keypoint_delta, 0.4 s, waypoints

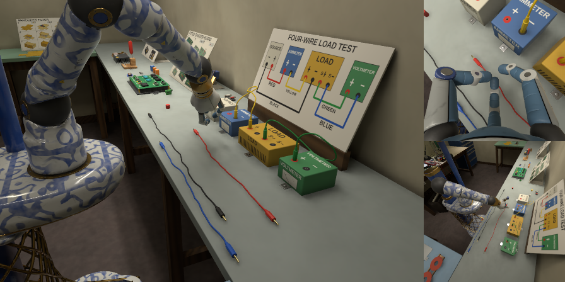R -10 377 1003, 11 76 64, 61 46 -65, 16, tips 0 -13 128, 15 8 147, -15 9 147. Base. Camera 474, 0 43 91, 100 0 0

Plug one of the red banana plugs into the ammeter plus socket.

R520542484439459522417475535t500499500i500500499m500500500 B500500500
